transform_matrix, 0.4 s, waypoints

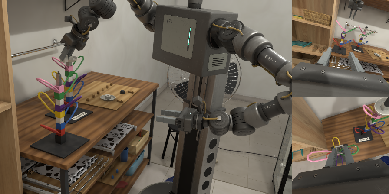R 586 -190 409, 27 -51 -82, -86 -50 3, 23. L 380 236 267, 57 -82 -8, -82 -57 0, 54. Base. Camera 1026 981 703, -57 -75 -35, -81 58 8
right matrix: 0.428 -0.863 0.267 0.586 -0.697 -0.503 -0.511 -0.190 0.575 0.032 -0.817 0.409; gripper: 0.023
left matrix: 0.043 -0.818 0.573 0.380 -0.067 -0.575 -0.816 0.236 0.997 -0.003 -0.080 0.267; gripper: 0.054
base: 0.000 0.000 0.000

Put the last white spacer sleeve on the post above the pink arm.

right matrix: 0.420 -0.863 0.280 0.617 -0.696 -0.504 -0.511 -0.171 0.583 0.020 -0.812 0.407; gripper: 0.000
left matrix: 0.051 -0.817 0.574 0.380 -0.067 -0.576 -0.814 0.235 0.996 0.003 -0.085 0.267
